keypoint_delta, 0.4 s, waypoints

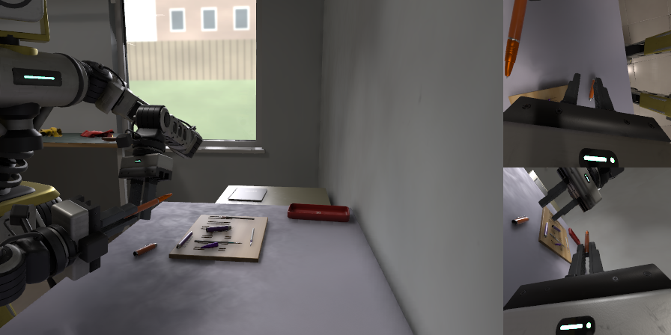R -210 194 604, 51 -10 86, 15 -97 -20, 8. L -232 236 737, -8 91 -40, -85 15 50, 26. Base. Camera 334, 0 19 98, 100 0 0

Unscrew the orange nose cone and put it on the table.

R500500500501492498499508502 L511418471531506501528495500 B500500500
